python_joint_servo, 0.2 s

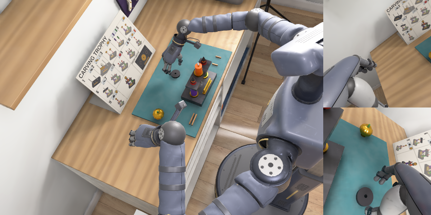R joints 53 41 -60 67 95 -59 -57, 603 -235 868, -1 0 -100, 39 92 0, 58, tips 15 10 124, 24 83 126, 6 84 125, -10 40 66, -21 39 60. L joints 80 65 -57 133 70 -94 62, 449 241 1162, 0 0 -100, -100 -1 0, 96, tips 15 12 123, 21 -106 124, 4 -106 125, -13 -107 122, -28 -104 102. Torso joints 760. Base. Camera 152 502 2114, 30 -36 -88, -90 -41 -13
right.servo_j([0.927, 0.715, -1.055, 1.168, 1.654, -1.037, -0.997])
right.gripper.move(0.058)
right.move_thumb(0.015, 0.010, 0.124)
right.move_index(0.024, 0.083, 0.126)
right.move_middle(0.006, 0.084, 0.125)
right.move_ring(-0.010, 0.040, 0.066)
right.move_little(-0.021, 0.039, 0.060)
left.servo_j([1.398, 1.142, -0.993, 2.321, 1.215, -1.646, 1.075])
left.gripper.move(0.096)
left.move_thumb(0.015, 0.012, 0.123)
left.move_index(0.021, -0.106, 0.124)
left.move_middle(0.004, -0.106, 0.125)
left.move_ring(-0.013, -0.107, 0.122)
left.move_little(-0.028, -0.104, 0.102)
torso.move(0.760)
base.move(0.000, 0.000, 0.000)

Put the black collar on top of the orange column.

right.servo_j([0.927, 0.714, -1.056, 1.170, 1.650, -1.034, -1.000])
right.move_index(0.023, 0.083, 0.126)
right.move_ring(-0.010, 0.040, 0.065)
base.move(0.000, 0.000, 0.001)
